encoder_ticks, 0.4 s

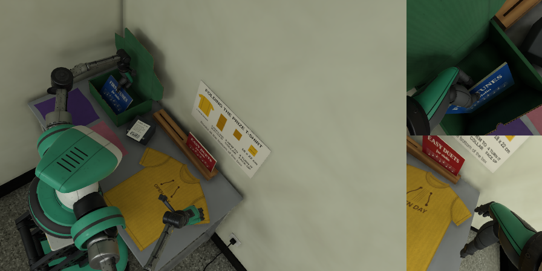R joints 53 112 -24 138 92 -58 38, 423 -301 164, 0 0 -100, 100 8 0, 96, tips 15 -12 123, 21 106 124, 4 106 125, -13 107 122, -28 104 102. L joints -34 110 42 71 110 -90 2, 466 511 98, -63 -14 -76, -77 -5 64, 1, tips 15 -37 124, 20 -52 126, 4 -52 124, -12 -51 122, -28 -50 109. Torso joints 154. Base. Camera 14 -598 1534, 42 38 -82, 84 -51 19
2654,3320,1779,3618,3099,1389,2478,96,15,-12,123,21,106,124,4,106,125,-13,107,122,-28,104,102,1657,3301,2526,2851,3296,1027,2066,1,15,-37,124,20,-52,126,4,-52,124,-12,-51,122,-28,-50,109,154,0,0,2048

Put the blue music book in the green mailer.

2654,3320,1779,3618,3099,1389,2478,96,15,-12,123,21,106,124,4,106,125,-13,107,122,-28,104,102,1652,3300,2524,2853,3296,1035,2066,0,15,-57,116,20,-37,119,4,-49,123,-13,-50,121,-28,-49,109,154,0,0,2048
